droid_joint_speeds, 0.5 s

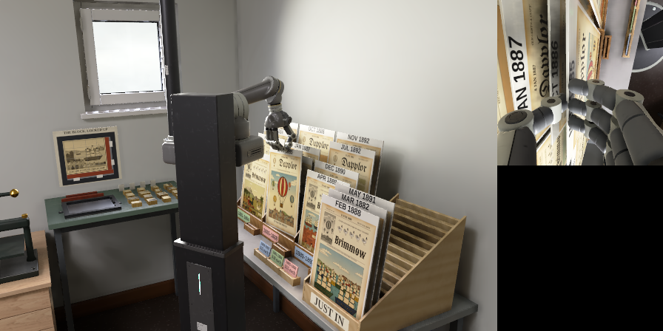R joints -69 101 -104 136 46 123 103, 444 -15 441, 9 -12 -99, -85 50 -14, 0, tips 0 -27 176, 30 -7 166, 0 -7 166, -30 -7 166. Torso joints 990. Base. Camera -1248 -909 820, 82 52 -23, 53 -85 -3

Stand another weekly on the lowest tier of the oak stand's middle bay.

[-0.01, 0.05, 0.18, 0.14, 0.17, 0.00, -0.11, 1.00, 0.000, 0.000, 0.000, 0.000, 0.000, 0.000, 0.000, 0.000, 0.000, 0.000, 0.000, 0.000, 0.000, 0.000, 0.000, 0.000]
